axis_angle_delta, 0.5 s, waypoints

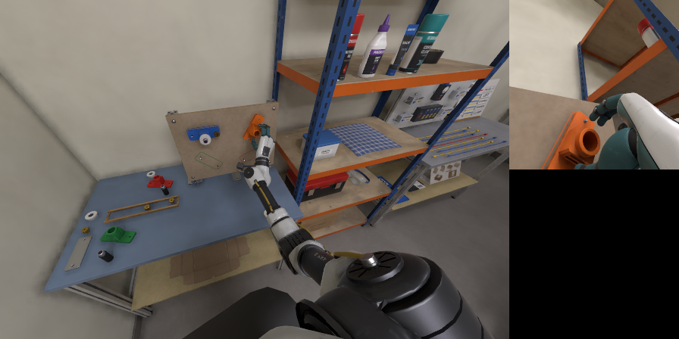R 666 -405 1136, 97 -26 1, -14 -48 87, 63, tips 15 7 124, 24 85 125, 6 86 125, -10 40 66, -22 39 59. Base. Head -30 42. Camera 66 -46 1544, 64 -37 -67, -50 -87 0

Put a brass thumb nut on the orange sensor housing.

position: -2.8 0.7 0.0; rotation: -0.20 -0.61 0.76 0.1; gripper: 6.3; thumb: 0.0 0.0 0.0; index: 0.0 0.0 0.0; middle: 0.0 0.0 0.0; ring: 0.0 0.0 0.0; little: 0.0 0.0 0.0
base: 0.0 0.0 0.0
